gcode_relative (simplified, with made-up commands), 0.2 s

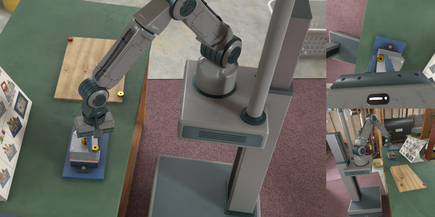R 422 362 107, -1 1 -100, 92 40 0, 21. Base. Camera 194 1416 1286, 2 -73 -68, -99 -10 8

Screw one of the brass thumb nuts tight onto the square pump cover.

G91 G1 X0.0 Y0.1 Z0.0 A-0.5 B-0.1 C-23.8 S0.4
